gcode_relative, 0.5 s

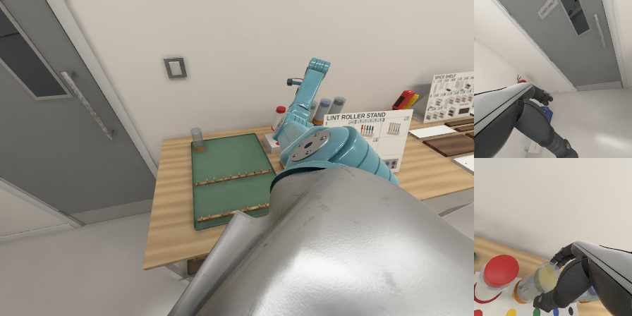R 210 -846 237, 1 0 -100, 30 -95 0, 67, tips 15 5 125, 22 87 126, 4 87 126. L 458 334 529, 0 0 -100, -100 0 0, 96, tips 15 12 123, 21 -106 124, 4 -106 125. Base. Head -58 46. Camera 78 -69 619, 37 -59 -72, -85 -53 0

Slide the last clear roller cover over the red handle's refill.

T1 G91 G1 X9.8 Y7.1 Z28.6 A0.0 B0.0 C0.5 S67.0
T1 M100 (index) -0.9 -0.2 0.0
